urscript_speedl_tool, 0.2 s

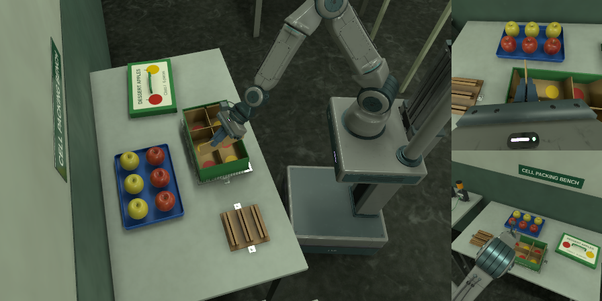R -39 1051 735, -64 70 -32, -45 0 89, 2. Base. Camera 1205, 0 83 55, 100 0 0

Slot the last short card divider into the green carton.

speedl(in_tool([0.006, 0.134, 0.011, -0.42, 0.00, 0.42]), a=5)
rq_move(254)
set_base([0.000, 0.000, 0.00])
